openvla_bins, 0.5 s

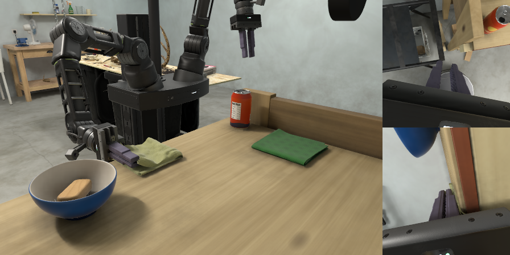R -141 80 686, 71 26 -65, 0 93 38, 3. L 221 -283 1097, 11 99 12, -92 15 -37, 20. Camera 339, 0 -93 -36

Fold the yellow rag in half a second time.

121 126 136 127 128 128 1 128 128 128 128 128 128 45
